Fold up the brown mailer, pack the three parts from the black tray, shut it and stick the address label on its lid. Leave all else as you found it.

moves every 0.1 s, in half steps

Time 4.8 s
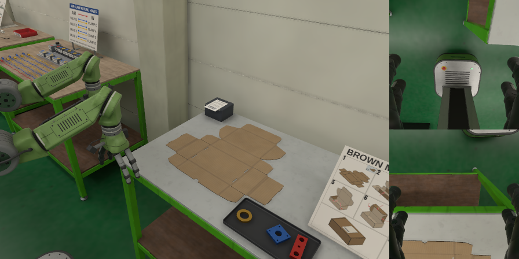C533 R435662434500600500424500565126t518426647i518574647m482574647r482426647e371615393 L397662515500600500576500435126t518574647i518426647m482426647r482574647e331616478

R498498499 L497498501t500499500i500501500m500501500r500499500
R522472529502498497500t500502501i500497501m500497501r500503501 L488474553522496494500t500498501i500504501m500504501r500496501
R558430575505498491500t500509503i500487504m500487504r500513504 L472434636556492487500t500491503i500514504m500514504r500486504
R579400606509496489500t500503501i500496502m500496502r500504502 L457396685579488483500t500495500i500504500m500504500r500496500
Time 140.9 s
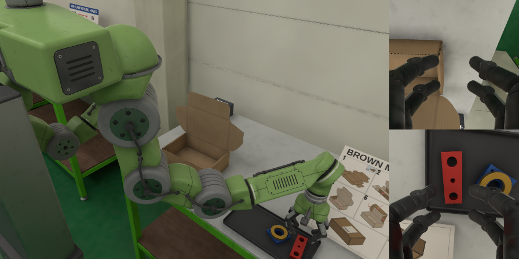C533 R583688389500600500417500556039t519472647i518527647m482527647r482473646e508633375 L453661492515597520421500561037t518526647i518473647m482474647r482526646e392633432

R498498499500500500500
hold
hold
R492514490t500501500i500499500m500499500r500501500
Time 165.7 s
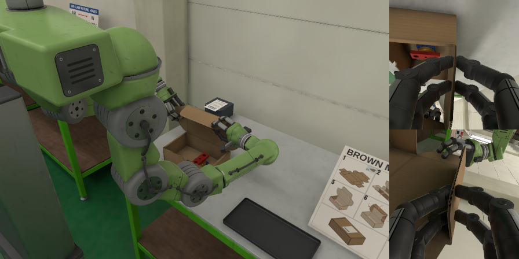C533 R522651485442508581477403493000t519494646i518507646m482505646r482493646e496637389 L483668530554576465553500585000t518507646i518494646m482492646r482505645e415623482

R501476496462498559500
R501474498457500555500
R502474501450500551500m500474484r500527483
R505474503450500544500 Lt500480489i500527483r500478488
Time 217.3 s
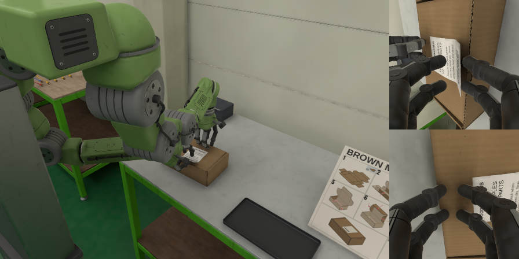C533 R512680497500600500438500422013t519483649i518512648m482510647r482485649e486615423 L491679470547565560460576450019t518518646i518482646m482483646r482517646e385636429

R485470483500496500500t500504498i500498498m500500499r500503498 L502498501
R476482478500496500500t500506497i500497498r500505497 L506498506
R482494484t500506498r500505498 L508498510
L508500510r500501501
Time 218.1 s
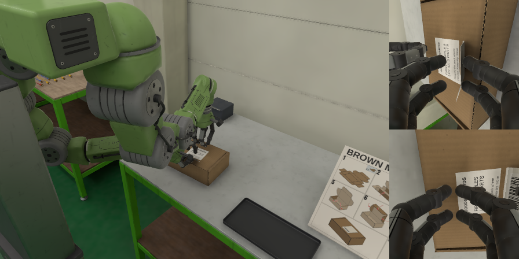C533 R509677494500600500439500421003t519490647i518510646m482510646r482490647e484616420 L495679475547564560460576450019t518518646i518482646m482483646r482518647e388636429

L506498509
L506498509
hold
L502500501
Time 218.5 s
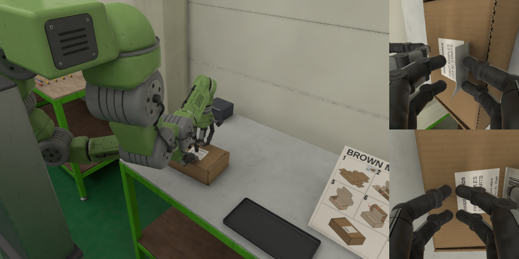C533 R509677493500600500439500421003t519490647i518510646m482510646r482490647e484616420 L496678476547564560460576450019t518518646i518482646m482483646r482518647e390637429

hold
hold
hold
hold
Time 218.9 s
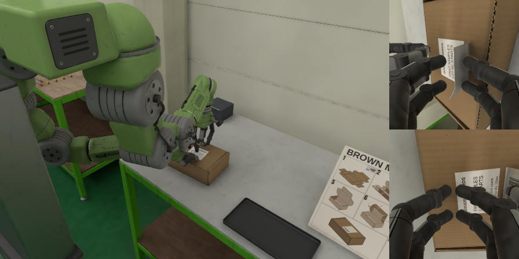C533 R509677493500600500439500421003t519490647i518510646m482510646r482490647e484616420 L496679476547564560460577450019t518518646i518482646m482483646r482518647e390637429

L498498496
L496498495
L496498495
hold
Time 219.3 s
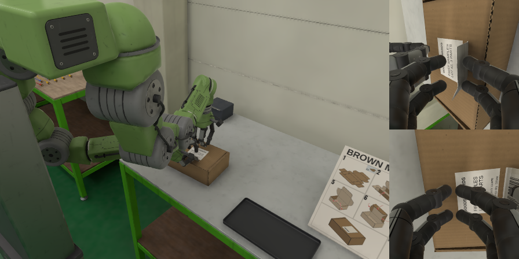C533 R509677493500600500439500421003t519490647i518510646m482510646r482490647e484616420 L496678476547564560460576450019t518518646i518482646m482483646r482518647e389636429

hold
R507498486 L494500494
R516500472 L492502490
R525502459
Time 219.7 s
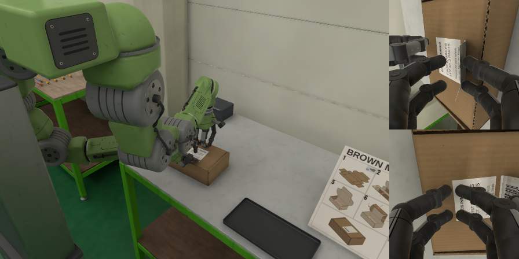C533 R510677491500600500439500420003t519490647i518510646m482510646r482490647e484617418 L495679475547564560460577450019t518518646i518482646m482483646r482518647e388636429

R530502450500502500500 Lt500498500i500502500m500502500r500497500
R533504445 L498500496t500496500i500504500m500504500r500495500
R531506449500502500500 L498502496t500496500
R522516462 L498504496t500496500i500504500m500504500r500495500
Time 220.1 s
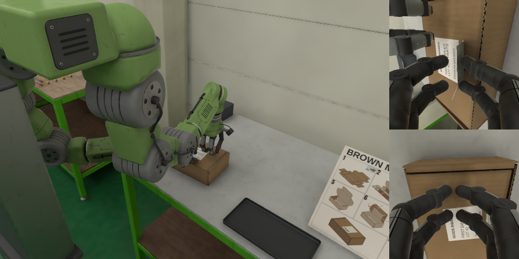C533 R518679479500600501438501421003t519490647i518510646m482510646r482490647e485621409 L495679474547564560460577450012t518514646i518485646m482486646r482514647e388637429

R511528479 L496504495t500496500i500504500m500504500r500495500
R504530491 L495504497t500496500i500504500m500504500r500495500
R499524497 L495504497t500496500i500504500m500504500r500495500
R498512499 L495504497t500496500i500504500m500504500r500495499
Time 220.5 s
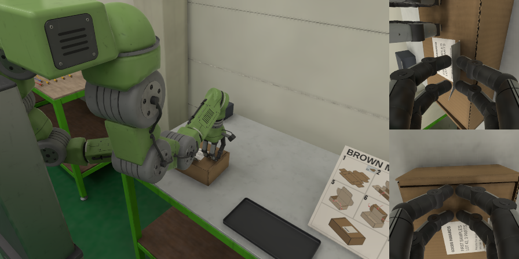C533 R519683478500600501438501421001t519492646i518509646m482510646r482492646e486624408 L494680474547564560460577450003t518509646i518490646m482490646r482509647e388637429

L498504496t500496500i500504500m500504500r500495499
Rr500498501 Lt500496500i500504500m500504500r500496500
Rt500498501 L500500500i500502500m500499500
Rt500497501i500500501 L500500500t500495497i500508496m500508496r500492496
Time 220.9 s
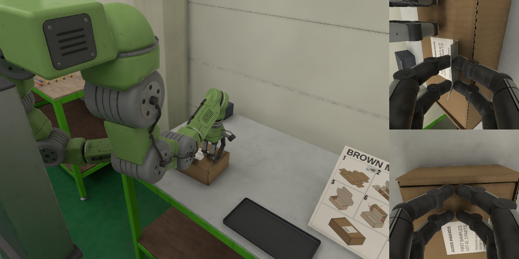C533 R519683478501600501438501421001t519492646i518509646m482510646r482492646e486624408 L494680473547564560460577450000t518506647i518491647m482491647r482506647e387637429

Rr500497501 Lt500490494i500517491m500517491r500484491
Lt500486491i500523487m500524487r500478487
Rt499497501r500497501 Lm500521489
R497512498t499497501r500497501 L500498500t500487493i500521489
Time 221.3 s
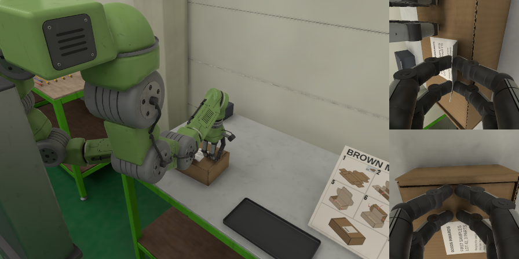C533 R519683477501600501438501421001t518491646i518509646m482510646r482491646e486624408 L494680473547564560460577450000t518505645i518493645m482494645r482505646e387637429

L503488502502502497500
Rt500497502i500502501 L504478505505502496500m500519490
Rt500497502r500497502 L506474506506500494500
L506476506506500494500
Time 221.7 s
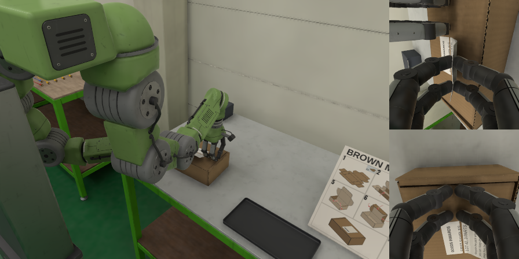C533 R519683478501600501438501421001t518491646i518509646m482510646r482491646e486624408 L494676474549561562462579453000t518504645i518493645m482494645r482505645e387637429

Rt500496502 L506476506507500493500
Ri500502501r500496502 L506476506507500493500
Rt500495502 L506478506508500495500
L506480506508500495500
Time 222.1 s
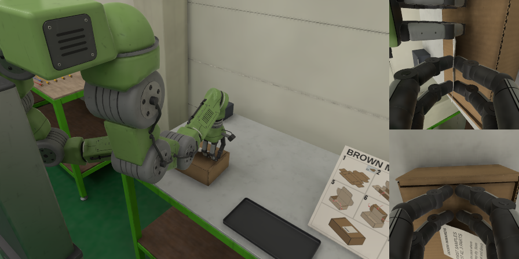C533 R519683478501600501438501421001t518492646i518509647m482510646r482491646e486624408 L496671476552555565465583457000t518505645i518494645m482494645r482505645e386637429

Rr500495502 L506480506507500493500
Ri500503501 L504480505507500493500
Rt500494502 L503480507509500494500
L505480508509500494500
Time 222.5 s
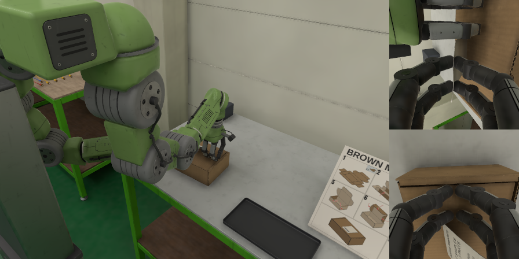C533 R519683478501600501438501421001t518492646i518509646m482510646r482491646e486624408 L497667477554549568469587462000t518505645i518494645m482494645r482505645e386637429

L506480506509500494500
Rr500494502 L506478506509500494500
L506478506509500494500
L504480505507500493500
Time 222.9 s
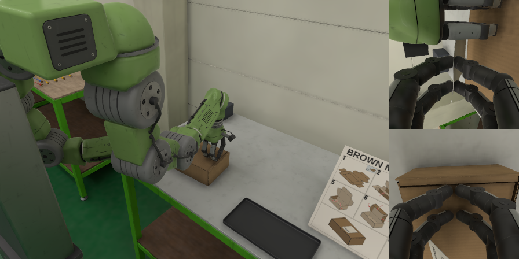C533 R519683478501600501438501421001t518491646i518509646m482510646r482491646e486624408 L498662479556542571474591467000t518505645i518494645m482494645r482505645e386637429

Rt500493503
Rr500494503
L500500500
Ri500504502
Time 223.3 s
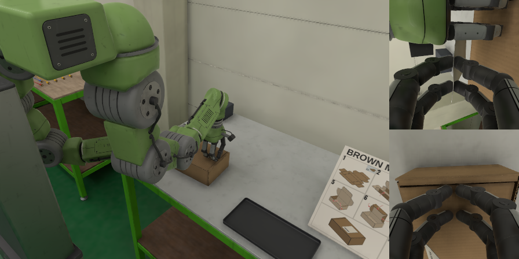C533 R519683477501600501438501421003t518491646i518510647m482510646r482491646e486624408 L498661479557541571475591468000t518505645i518494645m482494645r482505645e386637429

hold
Ri500503501
L501500503
Rr500494503 L502502504
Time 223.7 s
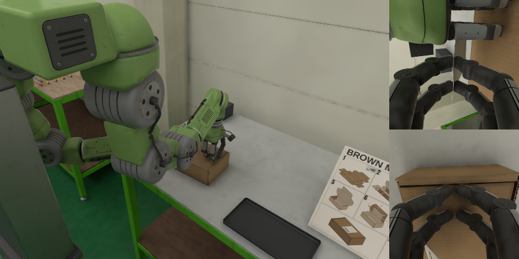C533 R519683477501600501438501421003t518491646i518510647m482510646r482491646e486624408 L498661479557541571475591468000t518505645i518494645m482494645r482505645e386637429

hold
hold
hold
R502492494t501493503 L510516514500498500500
R509472494r500493503 L519532522500496500500
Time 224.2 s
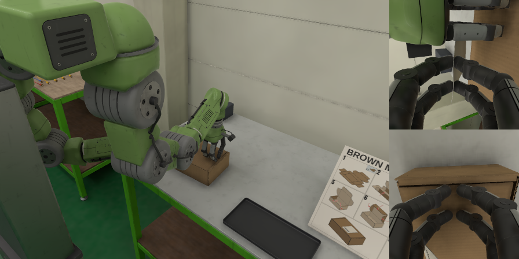C533 R519682477500600501438501421009t518487648i518512647m482510646r482488648e486623407 L499662480557541572475591468000t518505645i518494645m482494645r482505645e387637429

R522458510t501500500i500499500r500498500 L517540518
R530458524500498500500t500505498i500498499r500503498 L507540504499498502500
R525466528r500505497 L494536494495500504500
R516476523500498500500t499504498i500498499r500504498 L489532488491500506500
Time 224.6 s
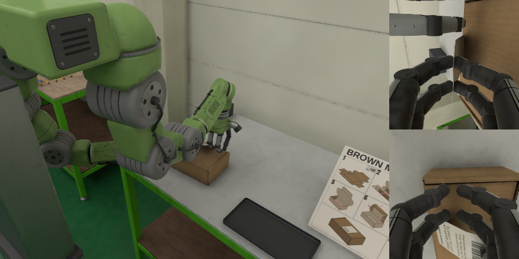C533 R525675481500600501439500421006t519488648i518511647m482510646r482488647e489618412 L502671483555543572474590466000t518505645i518494645m482494645r482505645e390639429

R508488513500498500500 L488532485486500510500
R499494504 L490530486481500514500
R488500507 L492524490476500518500
R476502515 L494518491474500519500
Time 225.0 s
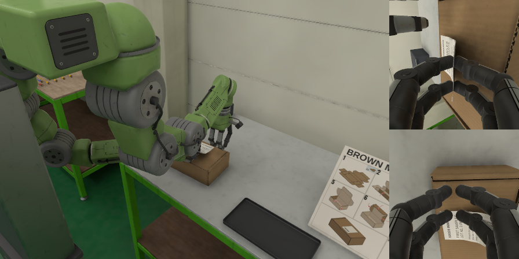C533 R525673484500600500440500420003t518490646i518510646m482510646r482490647e490617415 L499678480550557566466582455000t518505645i518494645m482494645r482505645e392638429

R462504525 L495510492482500512500
R453504532
R452506533 L498498499
R455510528
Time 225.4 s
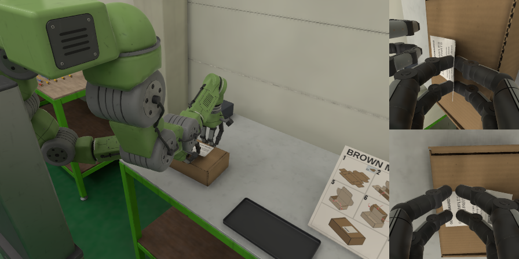C533 R517675490500600500440500420003t518490646i518510646m482510646r482490647e487615419 L499680479546564561461577449000t518505645i518494645m482494645r482505645e393637430

R463514524
R471516519
R483510511
R493502503
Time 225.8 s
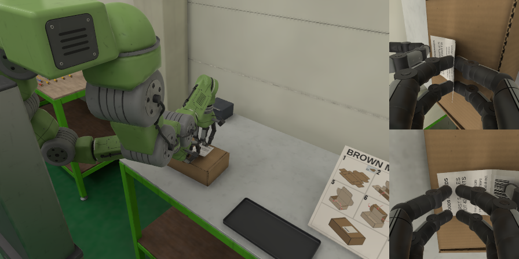C533 R511678495500600500440500420003t518490646i518510646m482510646r482490647e485615422 L499680479546564561461576449000t518505645i518494645m482494645r482505645e393637430

hold
hold
hold
hold
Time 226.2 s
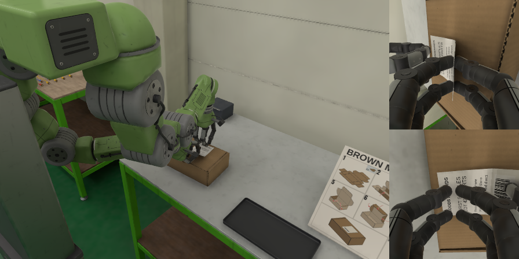C533 R510678495500600500440500420003t518490646i518510646m482510646r482490647e485615422 L499680479546564561461576449000t518505645i518494645m482494645r482505645e393637430

L497498498
hold
hold
hold
R495506492 L497498493
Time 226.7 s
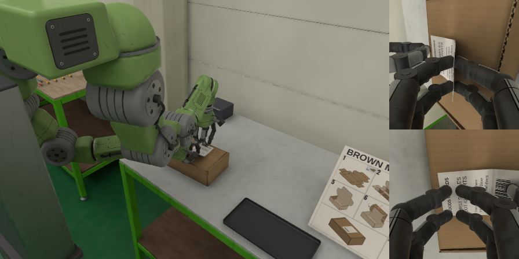C533 R510678495500600500440500420003t518490646i518510646m482510646r482490647e485615422 L499680479546564561461577449000t518505645i518494645m482494645r482505645e393637430

R493514488 L498498489
R493520488498502499500 L499498487
R497518491 L498498489
R497518493
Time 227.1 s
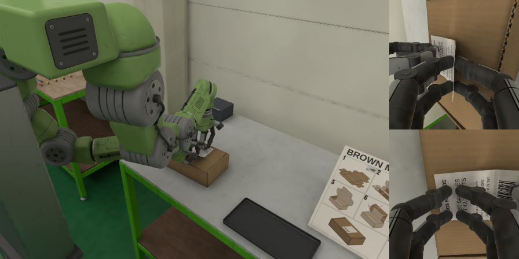C533 R510682493500600499439500421003t518490646i518510646m482510646r482490647e484617420 L498679477546564561461577449000t518505645i518494645m482494645r482505645e393637429

R498518496
R498520499 L499500497
R498526496m500500501
R498534496
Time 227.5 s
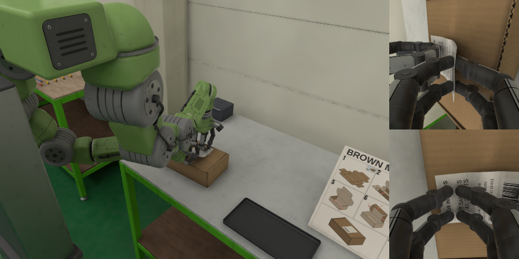C533 R510683493501600500439501421002t518492646i518510646m482510646r482492645e484617420 L498679477546564561461577449000t518505645i518494645m482494645r482505646e393637429

R496540495t500502499i500494498m500495498r500504498 Lt500490495i500514493m500514493r500484491
R497542493t500505498i500489496m500489496r500509496 Lt500497499i500505498m500505498r500494498
Rt500507497i500486495m500486495r500512495 Lt500501500i500499500m500499500r500501500
Rt500509497i500485494m500485494r500514494 Lt500501500i500499500r500501500
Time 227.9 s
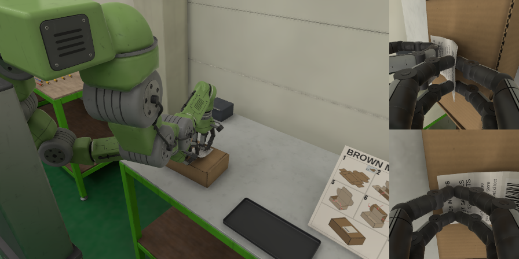C533 R510683494502600501439502421000t519494644i518506644m482507644r482495644e485617421 L498680477546564561461577449000t518506646i518493646m482493646r482506646e393637429

Rt500510496i500484492m500484493r500515493 Lt500502500i500498500m500498500r500502500
Lt500502500i500498500m500498500r500502500
Ri500485493 Lt500506499i500494500m500494500r500507499
Rt500509497m500485494r500513494 Lt500511500i500492501m500491501r500512500
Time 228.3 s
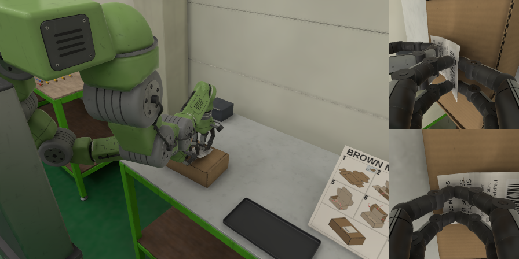C533 R510683494502600501439502421000t519495643i518505644m482506644r482496644e485617421 L498679476546564561461577449001t518508646i518491646m482491645r482508646e393637429

Rt500508497 Lt501512500i500492501r500512500
Ri500486494 Lt501510501r500510500
Rm500486494 Lt501506500r500507499
Lm500498500
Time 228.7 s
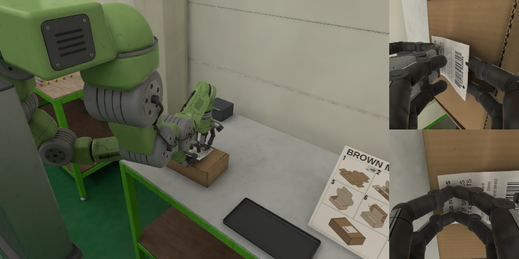C533 R510683494502600501439502421000t519495643i518506644m482506644r482496644e484617421 L498679477547564561461577449022t519521646i518483647m482483646r482520647e393637429

Rr500512494 Lt500498499i500505499m500504499r500497499
Lt500491498i500512496m500512496r500487497
L498500496t500485495i500520492m500520492r500479493
L494498494t500485495i500519491m500519491r500479491
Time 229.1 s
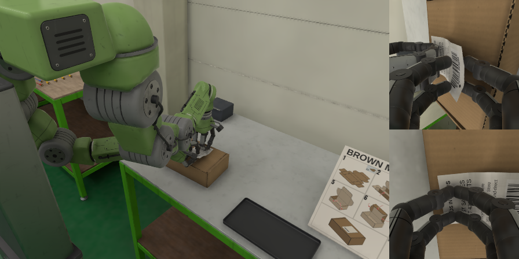C533 R510683494502600501439502421000t519495643i518505644m482506644r482496644e484617421 L498679477547564561461577449011t519517645i518490645m482489644r482514645e393637429

L490500489t500492498i500510496m500510496r500488495
L487500484t500509504i500483505m500484505r500511503
L484498480t500511504i500480506m500481506r500513503
Rm500485494r500513494 L482496476t500511504i500479506m500480506r500514502
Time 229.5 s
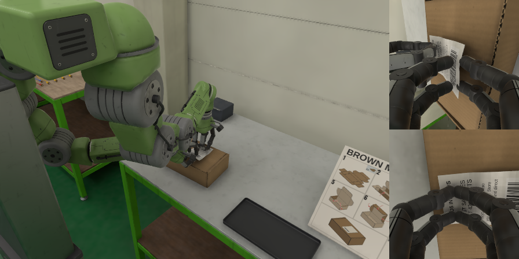C533 R510683494501600501439502421000t519496643i518506644m482507643r482496643e484617421 L497679475547564561462577449013t519516646i518487645m482487645r482514647e391637429

Ri500485493 L480496472t500507502i500493502m500494502r500510500
L478496471i500502500m500501500
Ri500484494 L480498475t500502500m500504499
Lt500497499
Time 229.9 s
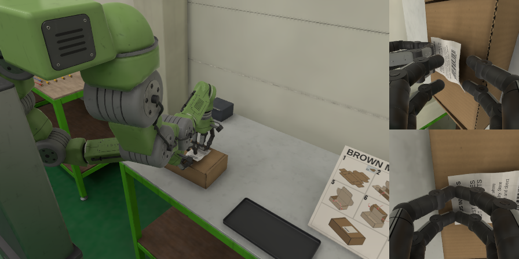C533 R509683494501600501439501421000t519496643i518507643m482507643r482496643e484617421 L494679471548563561462577449027t519522648i518480647m482480648r482519648e388637429

L490502493t500496498i500502499r500503498
Ri500485494 Lr500497499
Rm500487494r500513494 Lt500498499r500495499
Rt500506498i500486495m500487495 Lr500496500
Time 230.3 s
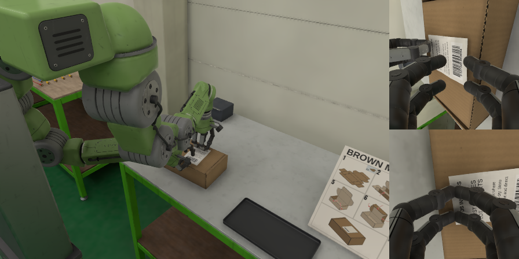C533 R509683494502600501439502421000t519496643i518506644m482506643r482495644e484617421 L492678470547564561461577449020t519518647i518482647m482481647r482521646e387636429

Rr500512495
Rm500488495 L505502503
Ri500487495 L508504505r500499500
Rr500511495 L507506507
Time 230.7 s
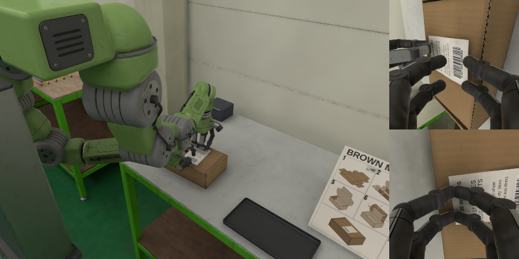C533 R509683494502600501439502421000t519496643i518506644m482506643r482495644e484617421 L493679470547564561461577449020t519518646i518483646m482481647r482518646e388636429

Rt500505498
hold
hold
Rt500506498r500512495 L490492486
Ri500486495m500487495 L473482468
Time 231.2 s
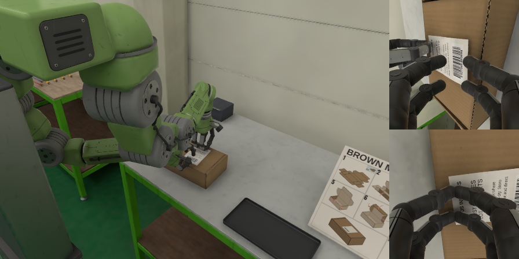C533 R509683494501600501439502421000t519496643i518506643m482506643r482495644e484617421 L492678469546564561461577449020t519518646i518483646m482481647r482518646e387636429

Ri500486494r500513494 L458470454
R499534490 L446464451501502503500
R499520490 L439466477502508508500
R498504489 L436474513502514516500
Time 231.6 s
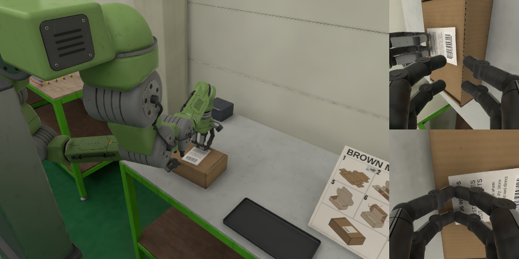C533 R509683494501600501439501421000t519495643i518506644m482505644r482495644e484617421 L480671460547565560458576450020t519518646i518483646m482481647r482518646e375634430

R495490485i500486494r500513494 L436480544505518522500
R487480480t500506498i500489496m500490496r500511496e493512481 L435482560506522523500
R476480468502498501500t500496502i500504502m500504502r500496502 L432482563506522523500
R467492455i500504502 L430484564506522523500
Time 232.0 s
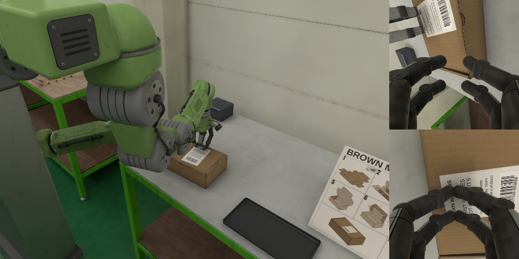C533 R508681491501600500439500421000t519494645i518506645m482506645r482495645e482620416 L468668471545570555441570459020t519518646i518483646m482481647r482518646e363629425

R475502465 L445486552507518519500
R491504485r500498501 L475494527505510510500
L497500508
hold
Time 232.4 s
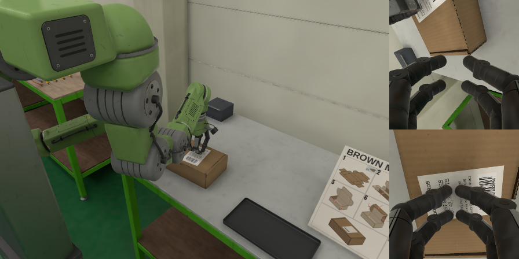C533 R504681485500600500439501420002t519491646i518509646m482509646r482491646e480622412 L459666480543573553430564469020t519518646i518483646m482481647r482518646e361627418

hold
hold
hold
R492502490 L475492512503506507500e499504483
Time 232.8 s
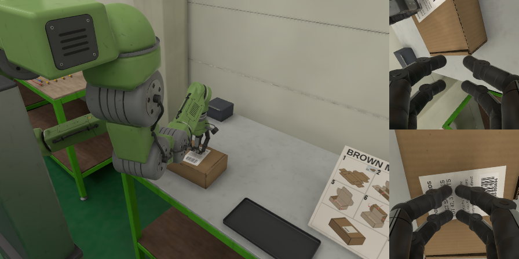C533 R504681486500600500439500420002t519491646i518509646m482509646r482491647e480622412 L460666480543573553430564469020t519518646i518483646m482481647r482518646e361627418

R488510485e496506495 L456488531505512515500e504510464
R492518487e497500493 L454488537505514515500e514514464
R499520494 L464490534503512514500t500503500i500497500m500498499r500503500e521508471
Re501500498 L480494520502508508500t500509500i500491500m500492499r500509500e514504485
